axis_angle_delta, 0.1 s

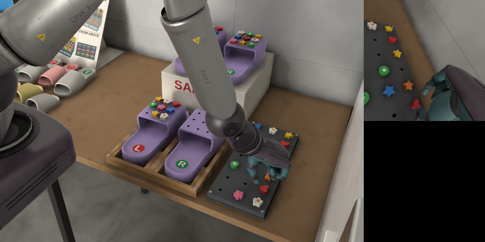R 401 -403 40, 2 -2 -100, 67 -74 3, 15, tips 15 26 125, 15 68 125, 6 44 74, -10 40 66, -21 39 59. Base. Camera -232 -516 656, 71 37 -59, 46 -89 0

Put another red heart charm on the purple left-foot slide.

position: -0.2 -0.6 -1.2; rotation: -0.86 -0.50 -0.05 0.2; gripper: 1.5; thumb: 0.0 0.1 0.0; index: 0.0 0.0 0.0; middle: 0.0 0.0 0.0; ring: 0.0 0.0 -0.1; little: 0.0 0.0 0.0
base: 0.0 0.0 0.0
